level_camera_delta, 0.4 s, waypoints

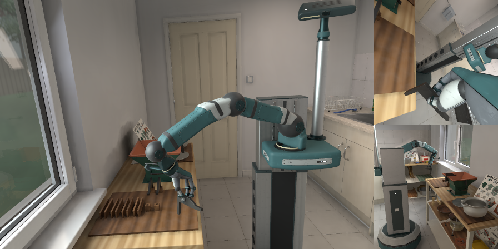R -36 494 831, 9 97 -23, 73 9 68, 4, tips 15 37 124, 20 56 125, 5 57 125. Base. Camera 668, -1 23 97, 100 6 0

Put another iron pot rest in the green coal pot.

R467478555468468519496t502529487i499479490m500490495 B500500500
